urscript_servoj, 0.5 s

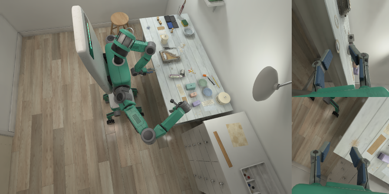R joints 128 74 62 106 116 93 -80, 417 -447 234, -9 24 -97, 94 35 0, 50. L joints 95 -20 21 124 25 114 -96, 410 101 13, 98 -2 -17, 17 0 98, 42. Torso joints 241. Base. Camera 4 -740 1441, 16 35 -92, 97 -25 7
servoj([2.2339, 1.2990, 1.0785, 1.8424, 2.0292, 1.6272, -1.3930]) # right
rq_move(145) # right
servoj([1.6602, -0.3525, 0.3719, 2.1673, 0.4377, 1.9927, -1.6719]) # left
rq_move(162) # left
set_torso([0.241])
set_base([0.000, 0.000, 0.0000])

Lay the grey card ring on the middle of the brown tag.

servoj([2.2354, 1.2986, 1.0795, 1.8392, 2.0311, 1.6305, -1.3943]) # right
servoj([1.6557, -0.3390, 0.3726, 2.1473, 0.4262, 1.9784, -1.6902]) # left
rq_move(190) # left
set_torso([0.239])
set_base([0.000, 0.000, 0.0001])
